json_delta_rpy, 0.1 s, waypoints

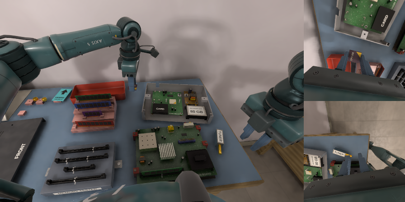R 355 -187 112, 0 0 -100, -85 -53 0, 24. L 534 200 92, -1 3 -100, -98 -20 0, 35. Base. Camera 110 19 437, 70 17 -69, 23 -97 0

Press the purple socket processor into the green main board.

{"right": {"position": {"x": -0.2, "y": 0.0, "z": -0.3}}, "left": {"position": {"x": 3.5, "y": -33.3, "z": -0.9}, "rotation": {"roll": 2.6, "pitch": 0.2, "yaw": 1.1}, "grip": 0.23}}
